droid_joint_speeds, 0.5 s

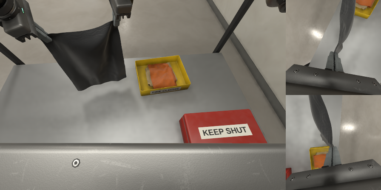R joints 118 -6 -102 73 -66 17 63, 585 100 385, 27 26 -93, 87 35 35, 2. L joints 136 50 -117 126 -73 8 94, 495 323 386, 37 -4 -93, -87 -35 -34, 2. Torso joints 795. Base. Head 0 61. Camera 116 0 672, 48 0 -88, 0 -100 0

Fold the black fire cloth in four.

[-0.02, 0.17, -0.02, 0.06, -0.03, -0.04, 0.01, 1.00, -0.12, -0.23, 0.00, -0.25, 0.14, -0.01, -0.13, 1.00, 0.000, -0.028, -0.001, 0.153, 0.00, 0.00]
